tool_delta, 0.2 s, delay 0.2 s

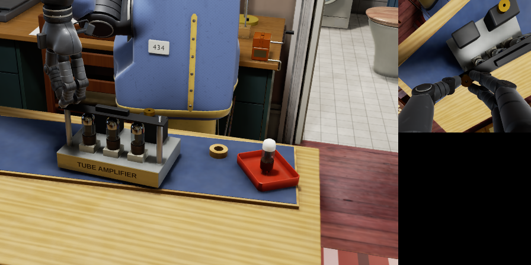R -279 536 1107, 1 100 0, 65 -1 -76, 14, tips 0 -18 176, 15 19 178, -15 18 177. Camera 725, 2 49 87, 100 -5 0

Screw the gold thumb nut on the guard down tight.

R502501499501500582501t500499500i500501500m500501500
